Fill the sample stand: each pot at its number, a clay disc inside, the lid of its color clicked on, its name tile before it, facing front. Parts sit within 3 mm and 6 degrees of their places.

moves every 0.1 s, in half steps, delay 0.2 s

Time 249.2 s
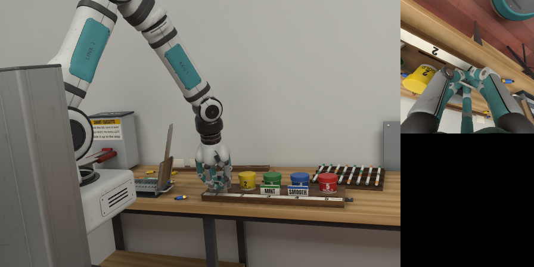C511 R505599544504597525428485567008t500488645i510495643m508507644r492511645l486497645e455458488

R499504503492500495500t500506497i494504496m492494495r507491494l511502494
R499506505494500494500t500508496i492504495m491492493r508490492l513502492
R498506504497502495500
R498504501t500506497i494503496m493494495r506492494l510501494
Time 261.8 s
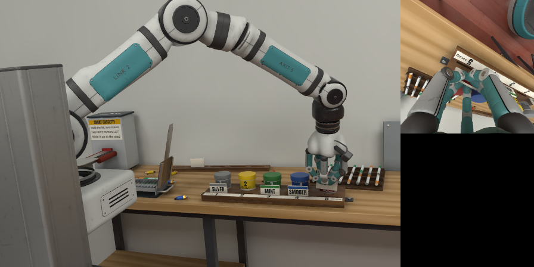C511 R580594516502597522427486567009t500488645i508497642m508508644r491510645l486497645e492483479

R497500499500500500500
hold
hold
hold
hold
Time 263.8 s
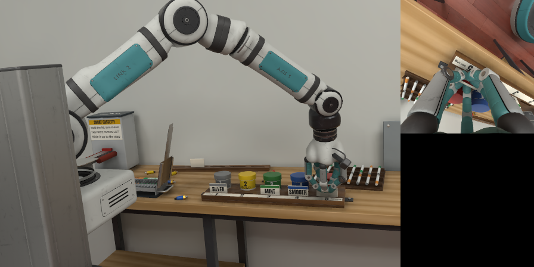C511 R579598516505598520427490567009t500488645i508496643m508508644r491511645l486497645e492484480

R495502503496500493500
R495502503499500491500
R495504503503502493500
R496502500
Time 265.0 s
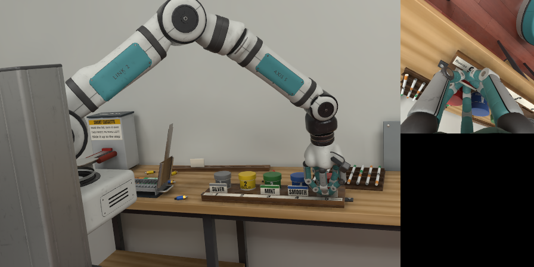C511 R580600517510597523423493563010t500488645i508496643m508509644r491511646l486497646e491483480

Rt500490502i509497502m505509502r496509501l492496501
Rt500496500m502504500r498504500l496498500
Rt500500499i502499500r499501500l499499500
Rt500501500r500499500
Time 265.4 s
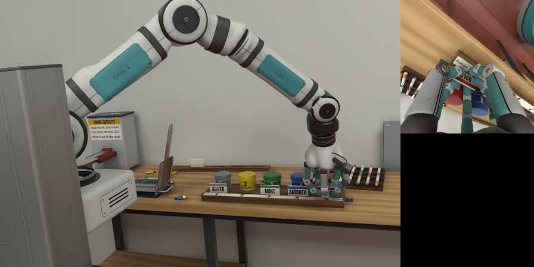C511 R580601517509597524422492562030t500476647i520493647m513518647r487518646l478493647e492484479

R497496499t500499500i503499500m501502500r499501500l498500500
R497492499t500498500
R497486499
R496482498
R496478498
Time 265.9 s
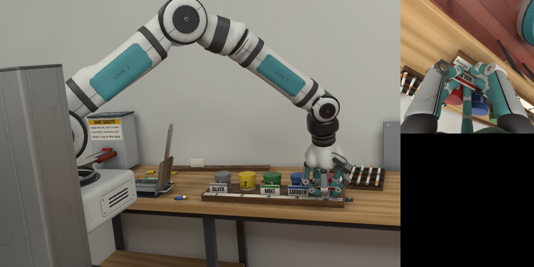C511 R580600517509597524422492562034t500475647i524492647m515520646r485520646l476492646e492483479

R493464497501506502500
R490452499502514503500t500498500i502500500m502502500r499502500l498499500
R479450512501520506500t500496500i504499500m503503500r497504500l496498500
R467456530502526508500
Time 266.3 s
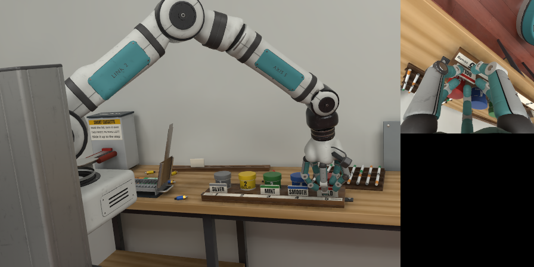C511 R579595517509597524423491563036t500474646i525492647m515521646r485521646l475492646e490481479

R452466552503536510500
R441478569504544514500
R435488577505550516500
R432496581505556516500
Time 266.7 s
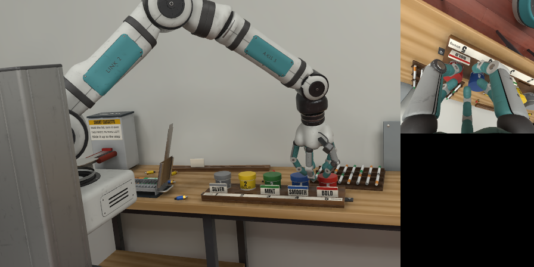C511 R573586523509597525438486577044t500470646i528491647m518524646r482524646l472491646e483474480

R432498584506560517500
R432498584509562518500
R434496580509562518500
R434496580507562519500
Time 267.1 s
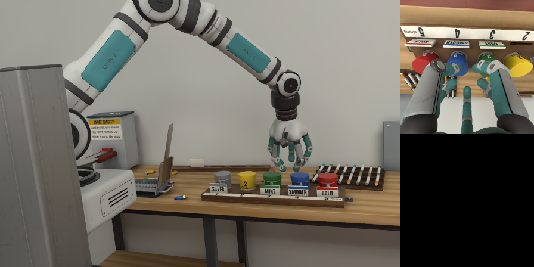C511 R559585541507597525476478595045t500470646i528491647m518524647r482525646l471491646e476471487

R436498579507564519500
R436500579507564519500
R437498578507564519500
R437496578507564519500
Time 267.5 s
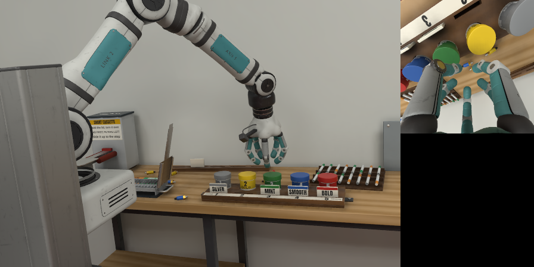C511 R545585559506596526525473593045t500470646i528491647m518524647r482525646l471490646e470469494

R436496576509564518500
R436498576509564518500
R437498578507564519500
R437498578507564519500
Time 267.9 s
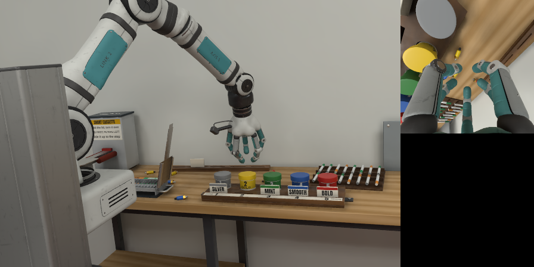C511 R531585576506596528568475569045t500470646i528491647m518524647r482525646l471490646e465469500

R436498579507564519500
R434498580507564519500
R433498583509562518500
R433498583508560516500
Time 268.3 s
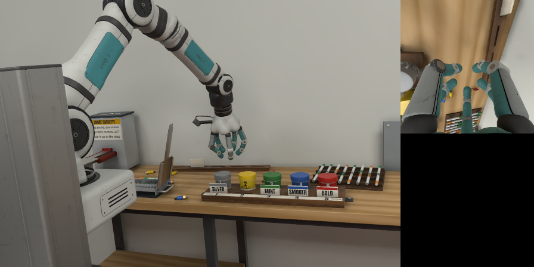C511 R517585593507595529595484528045t500470646i528491647m518524647r482525646l471490646e460470507

R434500580506558517500
R436498579508556516500
R440502574507550515500
R446508568506544513500
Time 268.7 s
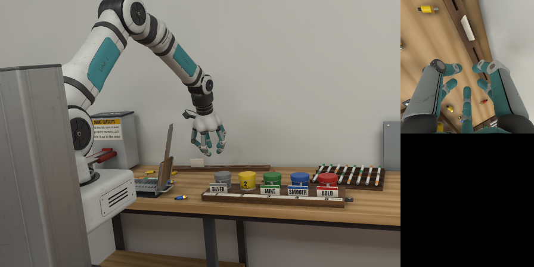C511 R503585612508595530599497483045t500470646i528491647m518524647r482525646l471490646e454474516

R458516554505534511500
R472520538504526507500
R486520523503518505500
R495518510502510503500
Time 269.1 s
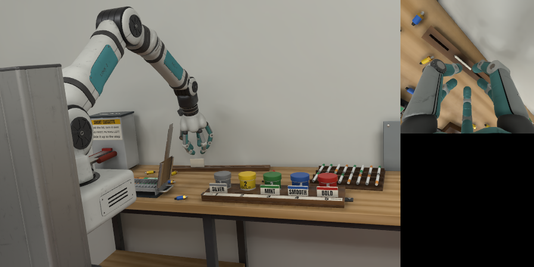C511 R491587627509595531588507452045t500470646i528491647m518524647r482525646l471490646e450481524

R499510503
R501504497501502502500
hold
hold
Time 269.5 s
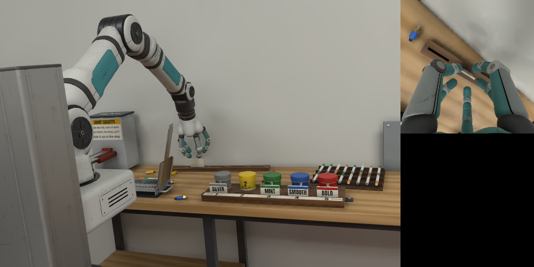C511 R489591631510595531583510445045t500470646i528491647m518524647r482525646l471490646e449484527

hold
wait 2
R504498495
hold
hold
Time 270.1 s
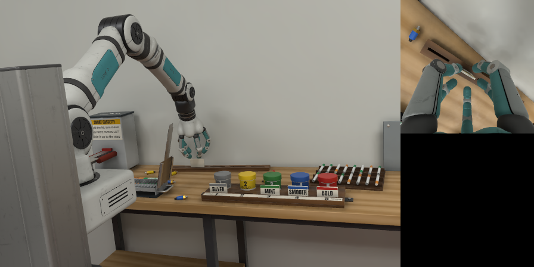C511 R489592630509595531582510444045t500470646i528491647m518524647r482525646l471490646e450484527

hold
R503504501t500503500i497501500m498498500r502498500l503501500
R508514505t500502499i497501499m498497499r502498499l503501499
R510528505t500506498i491503497m494492497r505493497l509503497
R509534506502500499500t500501500i499500500m499499500r501499500l501501500
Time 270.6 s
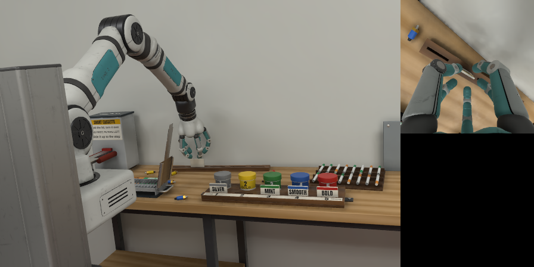C511 R490592630509595531582510444044t500471646i528491647m518524647r482524646l472491646e450484528

R505530501t500502500i496501499m498497499r502497499l503501499
R502518499t500498502i503499502m502503502r498502502l497499502
R501508497t500499501r499501501
Ri503499501
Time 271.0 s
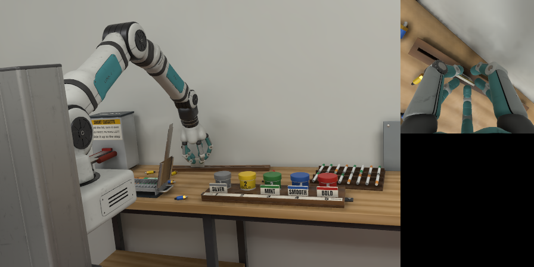C511 R491599632510594531582510444035t500474646i523492646m514520645r485521645l476492645e451489530

R501498497
Rt500502500i498501500m499498500r500499500l502500500
Rt500506500i494502500m497495500r503497501l505502500
Rt500509500i491503500m495493500r505494501l508503500
Rt500510500i489503500m493491500r506492500l510503500
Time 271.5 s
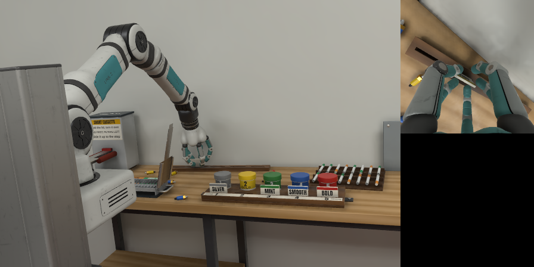C511 R491600632510594531582510444038t500473647i525492647m516521647r484521646l474492647e452490530

Rt500506500i494502500m496495500r504495500l505502500
Rt500506499i494502499m496495499r504494499l506502499
Rt500503499i496501498m497497498r503496498l505501498
Rt500507496i490503494m493491494r507491494l511503494
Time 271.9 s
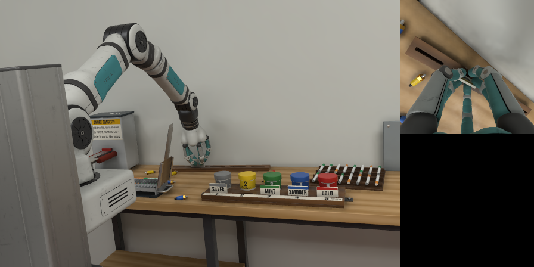C511 R491600632510594531582510444019t500483647i516495647m510513647r489515647l482495647e452490530

Rt500510494i486505491m490487490r510486490l517505490
Rt500511493i486505491m490487490r511485489l518505489
Rt500506496i494503496m494493494r507491493l511503493
R501498497r507492494l510502494
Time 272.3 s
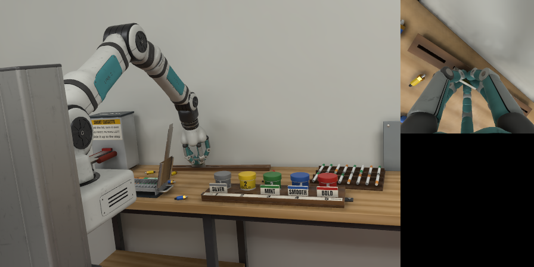C511 R491600632510594531582510444011t500487645i509496644m507509645r491512646l486496646e452490530

Rt500506496i494503496l511502493
R499498494t500506497i495503497l511502494
R498496492t500507496i493503495m493492494r508491493l512503493
R499496491t500509495i492504494m492491493r509489492l514503492
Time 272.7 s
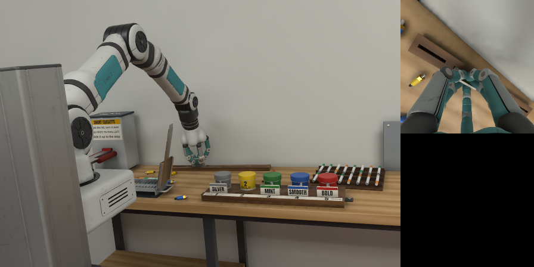C511 R491600632510594531582510444010t500487645i507497643m507508644r491511645l486497645e452490530

R499498491t500506497i495503497m494494495r507492494l510502494
R499498491
hold
R499496494
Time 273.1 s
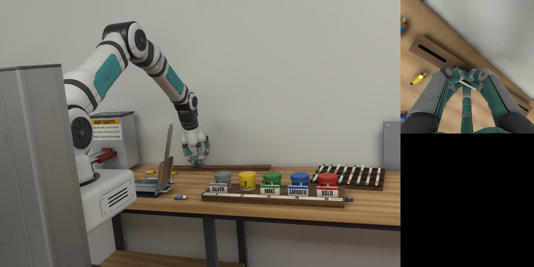C511 R491600631510594532582510444010t500487645i507497643m508508644r491511645l486497645e451488530

hold
R501498497
hold
R501496497
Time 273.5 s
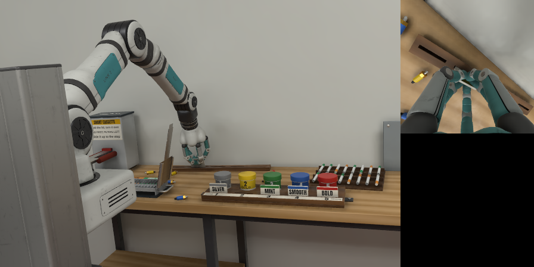C511 R490600630510594531582510444010t500487645i507497643m508508644r491511645l486497645e451488529

R499490494
R498482489
R496468482499498498500
R494456471499492498500
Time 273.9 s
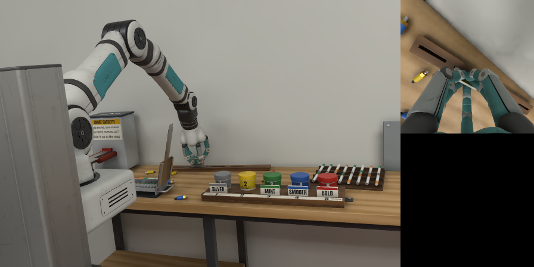C511 R490600630510594531582510444010t500487645i507497643m508508644r491511645l486497645e451487529

R492442460499476494500
R495432449498460489500
R503432435496448486500i494503496m493493495l511502494
R513438424495440484500t500508496i492503495m492491494r508490493l513503493
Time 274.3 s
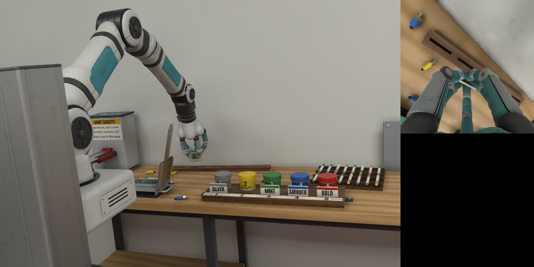C511 R489591624510594532587508451010t500487645i508497643m508508644r491511645l486497645e449479523

R519448420495436484500t500509495i491504494m491490492r509489491l515503491
R526456419494436483500t500510494i490504493m491489491
R530466419494436483500r510488491l515503491
R531472420494434483500
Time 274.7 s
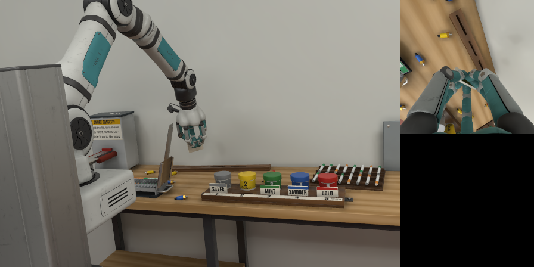C511 R491578609507594533600496492009t500487645i507497643m508508644r491511645l486497645e447467510

R533478424494434483500
R536482424496434482500
R536484424496434482500
R536486424494434483500
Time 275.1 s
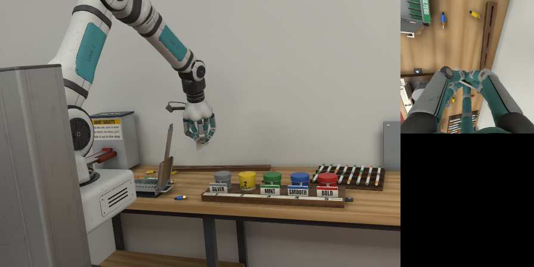C511 R497572592504595532590483539009t500487645i506497642m508508644r492510645l487497645e447460499

R536488424494436483500
R537488426496436482500
R536490424496434482500
R536492424494434483500
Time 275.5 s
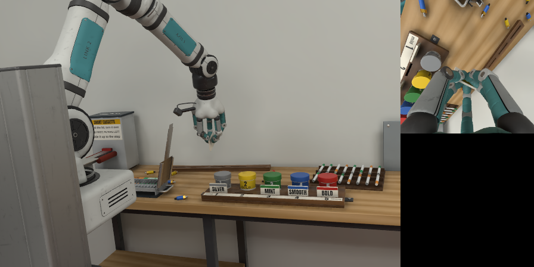C511 R505569576501595530559475577009t500487645i506497642m508508644r492510645l487497645e448456490

R536498424493434481500
R536504424495436480500
R536516424496438482500
R535526430495440484500
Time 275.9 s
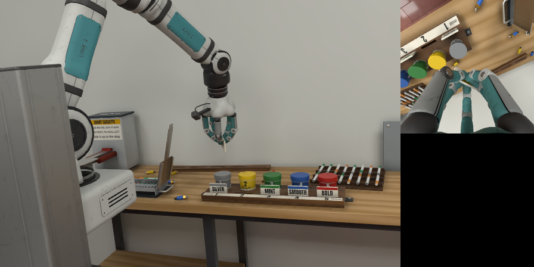C511 R513568560500596527511473596009t500487645i506497642m508508644r492510645l487497645e449455484

R528540438495442484500
R524554448495446484500
R518566461496448486500
R513570471496452486500
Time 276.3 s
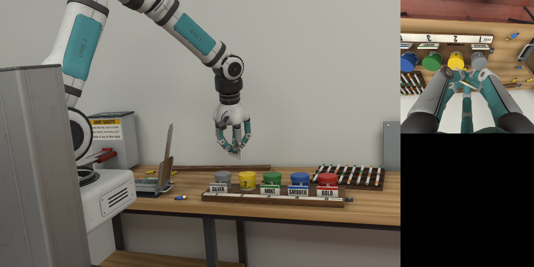C511 R520573545500597525465477591009t500487645i506497642m508508644r492510645l487497645e452455481

R506564482497460488500
R501554490498470489500
R500538496499482494500
R501524497499490498500t500506497i496503497m493494495r506493495l510502494
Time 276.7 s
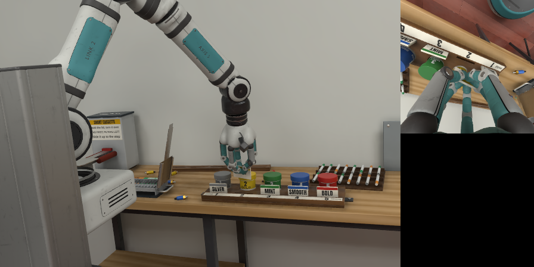C511 R523588539501597522434484573009t500487645i506497642m508508644r492510645l487497645e459459484

R499512498
R499504498501500497500
hold
R499498498500500500500
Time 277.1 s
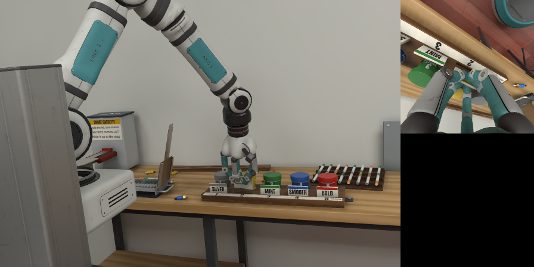C511 R524595538502598522427486567010t500487645i507497642m508508644r492511645l486497645e462461486

R499498498
hold
hold
hold
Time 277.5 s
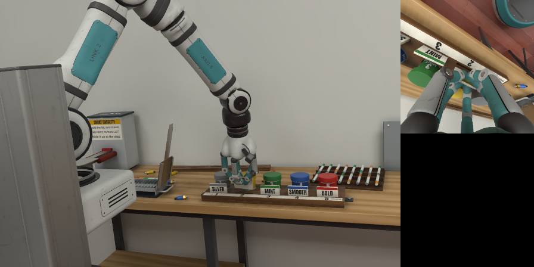C511 R524595538502598522427487567010t500487645i507497642m508508644r492511645l486497645e462461486

hold
R497498499
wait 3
R496506498496500500500
R496514498491498501500
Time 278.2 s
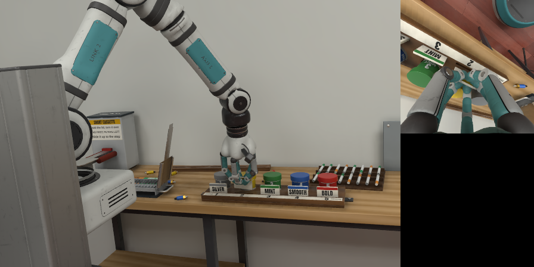C511 R523595538502598522427487567010t500487645i507497642m508508644r492511645l486497645e462461486

R497514499
R497508499
R498502497500500500500
R499500494
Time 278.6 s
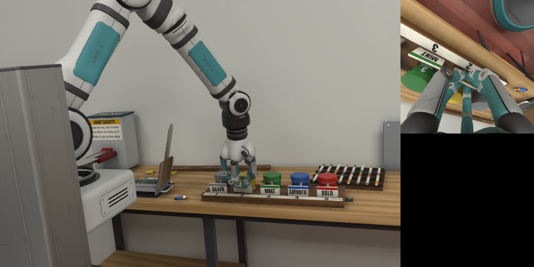C511 R523598538502598518426489567010t500487645i507497642m508508644r492511645l486497645e463462488

R501500495
R501500495
R502500496
R501500497497500499500
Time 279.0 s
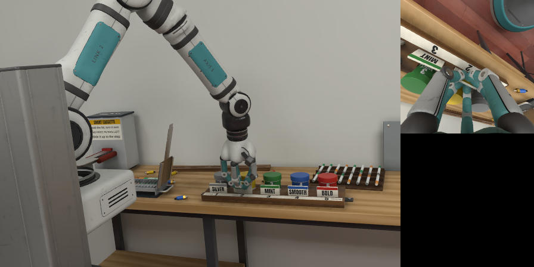C511 R523598538502598518426489567010t500487645i507497642m508508644r492511645l486497645e464462488

R498502501499500494500
R497504502503500489500
R497506502504500491500
R497506502503502493500
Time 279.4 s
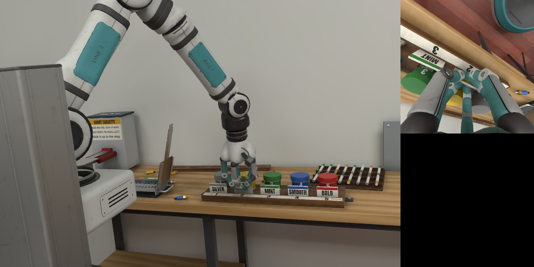C511 R523599538504598517426492567010t500487645i507497642m508508644r492511645l486497645e464462488

R498504501502502496500
hold
R499498498
hold
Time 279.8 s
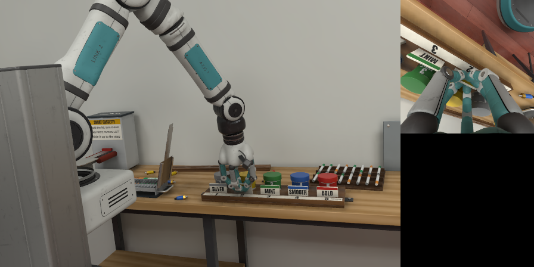C511 R523600538509598519426493567010t500487645i507497642m508508644r492511645l486497645e463462488

R499498498502498499500t500506497m493494495l510501495
R502500499505492497500t500502498i500501499m496498497r504496496l506500496
R503502498510488497500t500499500i505500502m499502500r501500499l501499499
R503502498508492498500t500492501i512497504m504508502r497506501l494497501
Rt500489502i514496504m505510502r495508501l492495501
